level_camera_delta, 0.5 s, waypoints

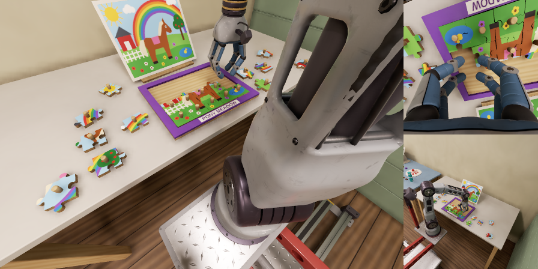R 77 258 471, -1 100 0, -93 -1 -36, 23, tips 18 -18 147, 18 21 147, -18 18 147, -18 -18 146. Base. Camera 328, 0 79 61, 100 0 0

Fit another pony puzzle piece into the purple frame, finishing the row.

R600500520499591499497t500500500i500497500m500500500r500500500 B500500500
